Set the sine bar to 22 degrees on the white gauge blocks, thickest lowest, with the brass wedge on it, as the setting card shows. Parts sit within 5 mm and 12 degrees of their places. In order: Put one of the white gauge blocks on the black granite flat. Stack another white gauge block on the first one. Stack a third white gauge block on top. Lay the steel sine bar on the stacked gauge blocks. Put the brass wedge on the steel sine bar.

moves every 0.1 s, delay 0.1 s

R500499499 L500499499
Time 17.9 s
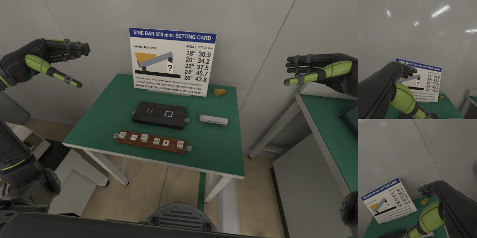C551 R570549329420539545550503587096t515488623i521606624m504606625r487607622l472604602e611599255 L433549336587544521505536407096t515512623i521394624m504394625r487393622l472396602e399606272

B501505506
B502516521
B504528538
B504534545
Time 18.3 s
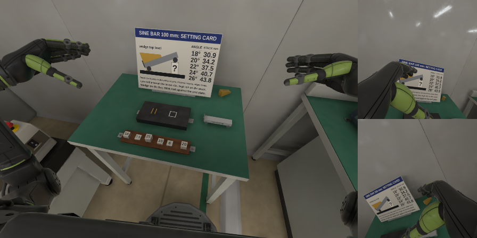C551 R569549329419538545550504587096t515488623i521606624m504606625r487607622l472604602e610598254 L432548336587544521504536407096t515512623i521394624m504394625r487393622l472396602e399606273

B504532541
B503520525
hold
hold
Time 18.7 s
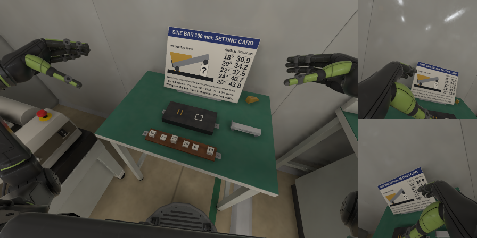C551 R570548329420540545550503587096t515488623i521606624m504606625r487607622l472604602e614598254 L433550335588543521505536407096t515512623i521394624m504394625r487393622l472396602e402606271

hold
hold
hold
hold
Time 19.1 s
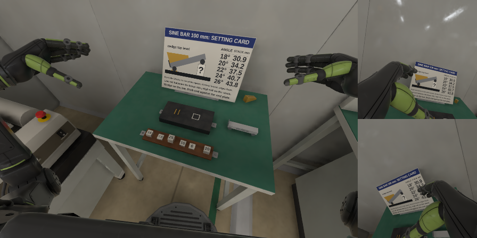C551 R570549329419539545550504587096t515488623i521606624m504606625r487607622l472604602e610599255 L433548336587544521505536407096t515512623i521394624m504394625r487393622l472396602e398606272

hold
hold
hold
Lm500501500
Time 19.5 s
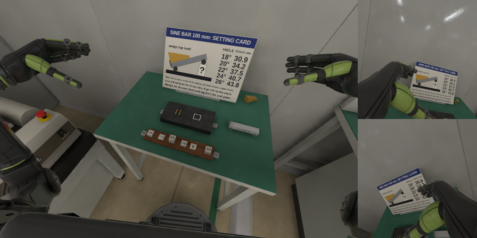C551 R570549329420539545550503587096t515488623i521606624m504606625r487607622l472604602e611598255 L433549336587544521505536407096t515512623i521394624m504394625r487393622l472396602e399606272

Li498500500m500515500r500508501l500501501
Li496500500m500547485r500538496l502520507
Li495500500m501554465r502562471l505552498
Lm502540454r502552451l507562471
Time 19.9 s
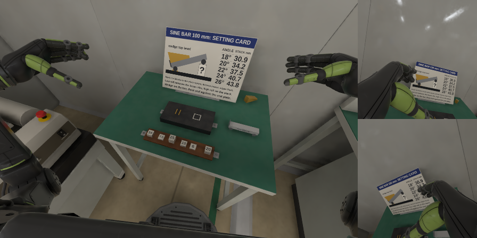C551 R570549329420539545550503587096t515488623i521606624m504606625r487607622l472604602e611598255 L433549335587544521505536407085t515512623i518395624m504429618r487421621l473409608e399606272

Li498500500m502516465r503525452l505540452
hold
hold
Lm500501499l501500498
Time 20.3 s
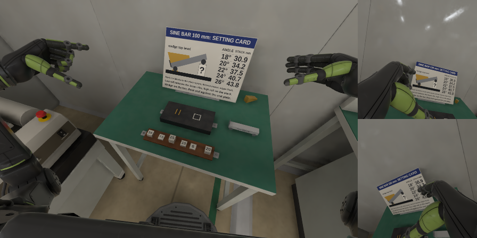C551 R570549329420539545550503587096t515488623i521606624m504606625r487607622l472604602e611599255 L433549335587544521505536407072t515512623i515395624m506456575r490460568l478462563e399606272

L506502500500500501500t500489501i500511501l500499498
L516507501500501504500l500499498
L527513502499501506500t500487500i500513499r500499499
L536518502499501508500t500490496i500513488
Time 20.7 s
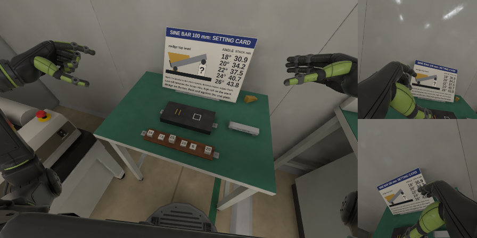C551 R570549329420539545550503587096t515488623i521606624m504606625r487607622l472604602e611599255 L437551336586547520502536407056t515502624i515406625m506457574r490460567l478461560e399607272

L542522503499501509500t500488490i500515483
L545523503498502510500t501488484i501511486e510505505
L546523503498502510500t501490486i501508493e512503509
L546523503499502510500t501492492i501503498e513502511
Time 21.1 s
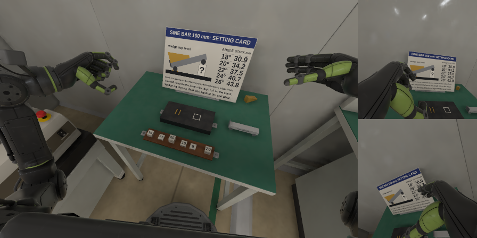C551 R570549329420539545550503587096t515488623i521606624m504606625r487607622l472604602e611598255 L455562338579559517495533406031t516486612i516423608m506457574r490460566l478461560e403609272

L546523502499502510500t500497497i501503500e514502512
L545523500499501511500t500498499i500501500e516501513
L545524497499501511500t500492498i501508498m500500498r500500498l500500498e519502513
L545524493498502511500t500498500i500503499m500500499r500501500l501500500e521503513
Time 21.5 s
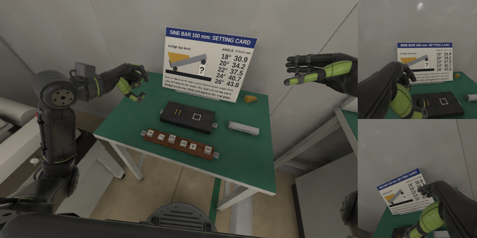C551 R570549329420539545550503587096t515488623i521606624m504606625r487607622l472604602e611598255 L475573338568572513488529405024t517481606i517427607m506457574r490459566l478461560e409610278

L544525489498502510500t500492498i501508497m500500498r500500498l501500498
L542524486499502510500t500502501i499496501m500500501r500500501l500500501
L541525482499502511500
L540524479498502511500
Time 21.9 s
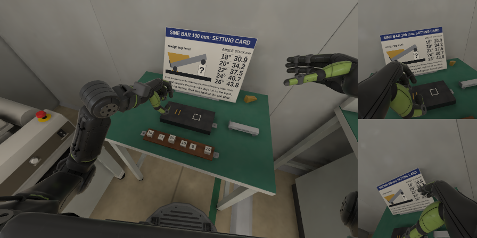C551 R570549329420539545550503587096t515488623i521606624m504606625r487607622l472604602e610599255 L494585334556582509480524405017t516476606i517431606m506457573r490460565l479461559e418612282

L539524477498501511500
L538525476498501510500
L537525475498502510500e526501507
L537526474498503510500e518491516
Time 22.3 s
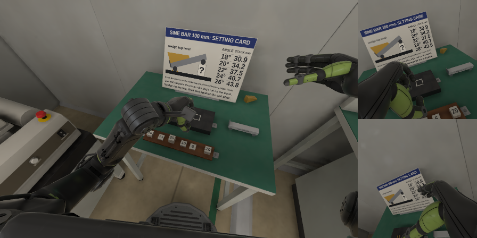C551 R570549329420539545550503587096t515488623i521606624m504606625r487607622l472604602e610599255 L511597324542590506474518405021t516478606i517428607m506457574r490460566l478461560e431613285

L535527476499502510500e513484522
L531529478499502509500e515487517
L524529483499501507500e515497504
L514526489499501504500e509505495
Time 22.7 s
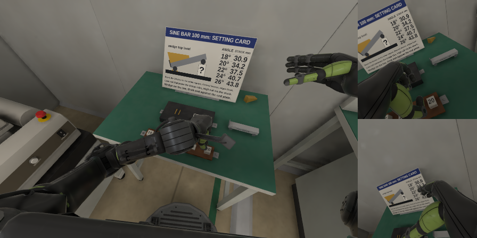C551 R570549329420539545550503587096t515488623i521606624m504606625r487607622l472604602e610598255 L525610314529596503470512405021t516478606i517428607m506457574r490460566l478461560e438609292

L506518494e502506494
L501508497
L499501499
hold
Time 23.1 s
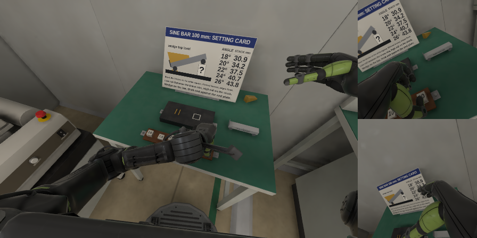C551 R570548329419539545550503587096t515488623i521606624m504606625r487607622l472604602e610598256 L527617312526596502469511406021t516478606i517428607m506457574r490460566l478461560e440610291

hold
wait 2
L498498499
hold
hold
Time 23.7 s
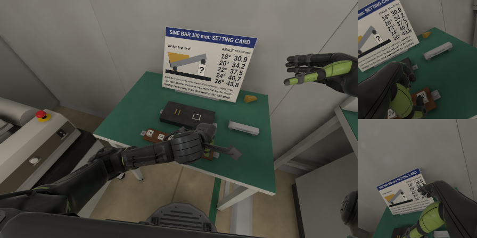C551 R570549329419539545550503587096t515488623i521606624m504606625r487607622l472604602e610598255 L527617312527596502469511406021t516478606i517428607m506457574r490460566l478461560e440610291

hold
L498508501500500501500
L497518502500500502500
L497523501
L498523500500499501500t501495500i501505501
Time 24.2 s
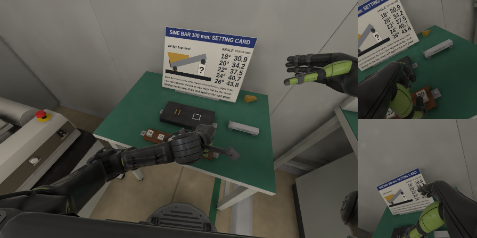C551 R570549329419539545550503587096t515488623i521606624m504606625r487607622l472604602e610598255 L527620313525597502469510406021t516478606i517428607m506457574r490460566l478461560e438611290

L499519500
L499513500500500500500i501505500
L499507500i500505500
Lt500499500i500505500
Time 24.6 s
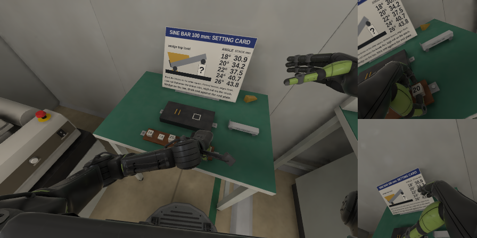C551 R570549329419539545550503587096t515488623i521606624m504606625r487607622l472604602e610598256 L526629313524597502469510405015t517474606i518432608m506457574r490460566l478461560e436614286

L499500499t500498500i500505500
Lt500501500i501505500
Lt500499499i501502499
Lt500496498i501504497m500500498r500500498l501500498
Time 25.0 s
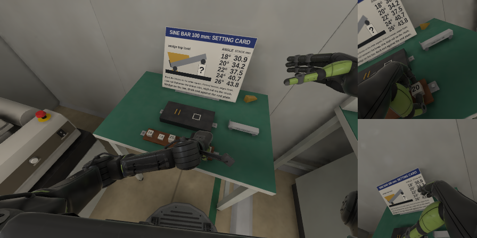C551 R570549329419539545550503587096t515488623i521606624m504606625r487607622l472604602e610598255 L526630313524597502469510405012t517473607i518437609m506457574r490460566l478461560e435614286

Lt500493497i501506496m500500497r500500497
Lt500494498m500500497l501500497
Lm500500497r500500497
Lm500500497r500500497l501500497
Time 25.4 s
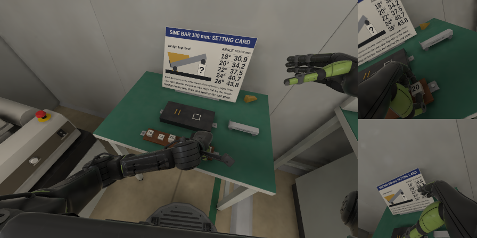C551 R570549329419539545550503587096t515488623i521606624m504606625r487607622l472604602e610598256 L526630313524597502469510405010t518472606i518437608m506457571r490460563l479461557e435614286

L499498500m500500497r500500497
L499492501
L499485504m500500497r500500497l500500498
L497481514e501489513
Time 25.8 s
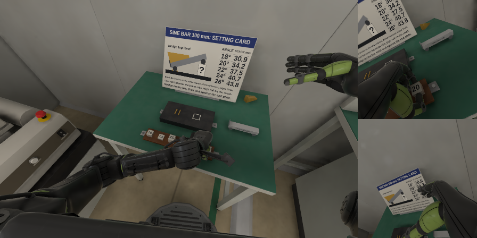C551 R570549329419539545550503587096t515488623i521606624m504606625r487607622l472604602e610598255 L526629313524597502469510405010t518472607i518437608m506457568r491460560l480461555e436613286

L494482527m500500497l500500498e496485517
L491486539m500499497r499499498l500499498
L490490545
L490492547500501500500
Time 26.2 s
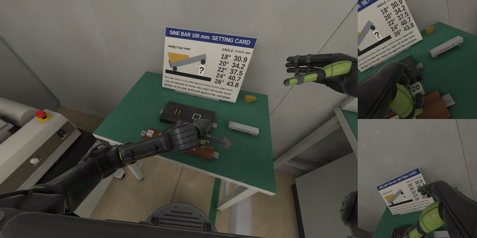C551 R570549329419539545550503587096t515488623i521606624m504606625r487607622l472604602e610598255 L524622324524597502469509405010t518472607i518437608m506456564r490460557l479460552e435608292

L490493547m500499499r500498499l500499499
L491494544
L492497539
L493503528e497492506
